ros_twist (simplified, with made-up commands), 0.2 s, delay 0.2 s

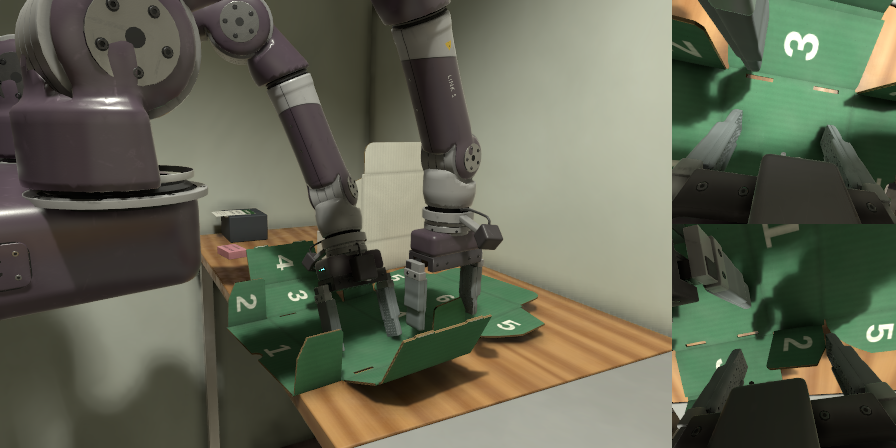R 487 -173 62, 1 0 -100, 99 -11 1, 94. L 407 -96 19, -5 -42 -91, -99 12 0, 94. Base. Camera -42 -577 323, 62 76 -20, 78 -63 1

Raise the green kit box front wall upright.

right_twist: {linear: {x: -0.062, y: 0.008, z: 0.040}, angular: {x: 0.00, y: 0.00, z: 0.00}}
right_gripper: {position: 0.094}
left_twist: {linear: {x: 0.000, y: 0.000, z: 0.000}, angular: {x: 0.00, y: 0.00, z: 0.00}}
left_gripper: {position: 0.094}
cmd_vel: {linear: {x: 0.000, y: 0.000}, angular: {z: 0.00}}
